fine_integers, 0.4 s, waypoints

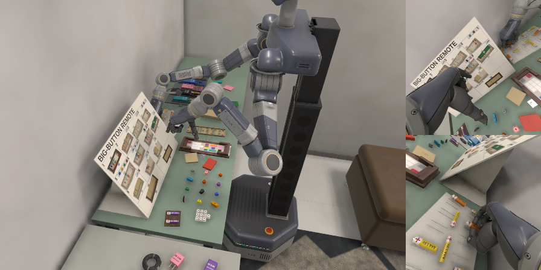R 588 72 12, 1 6 -100, 16 98 6, 2, tips 18 35 106, 19 58 108, 7 44 66, -9 41 59, -21 40 53. L 389 328 204, 1 0 -100, -99 10 -1, 72, tips 15 12 123, 15 -106 124, 6 -44 74, -10 -40 66, -22 -39 60. Base. Camera 164 1177 915, 13 -76 -63, -98 -19 3
58786,7220,1234,2596,31274,990,166,1769,3450,10595,1867,5824,10764,670,4408,6598,-942,4076,5868,-2116,4034,5303,38923,32783,20356,-20962,23285,-22,7212,1501,1239,12295,1546,-10557,12368,595,-4390,7440,-1033,-3994,6573,-2175,-3865,5954,0,0,0

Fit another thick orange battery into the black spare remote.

57592,3739,5224,2334,31253,560,0,1775,3759,10477,1924,5469,10586,670,4409,6470,-1042,4158,5724,-2121,4067,5334,38923,32796,20354,-20971,23293,-51,7208,1507,1244,12317,1519,-10612,12344,597,-4389,7429,-1041,-4002,6572,-2146,-3865,5935,-7,-3,-2
